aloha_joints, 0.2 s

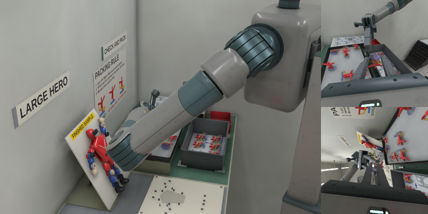R joints 35 52 -67 94 -33 49 -3, 499 -129 214, -1 98 -21, -21 -21 -96, 16. L joints 40 35 -71 104 -81 37 135, 470 -66 199, -7 -91 -42, -98 -3 22, 48. Torso joints 911. Base. Camera -278 1175 907, 51 -75 -41, -82 -57 2
[0.691, 0.606, -1.247, 1.816, -1.413, 0.639, 2.362, 0.38, 0.612, 0.916, -1.164, 1.636, -0.572, 0.851, -0.061, 0.13, 0.911, 0.000, 0.000, 0.000]

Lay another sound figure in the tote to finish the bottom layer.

[0.843, 0.521, -1.416, 1.917, -1.917, 0.782, 2.624, 0.34, 0.893, 0.996, -1.401, 1.719, -0.932, 0.761, 0.233, 0.21, 0.912, 0.000, 0.000, 0.000]
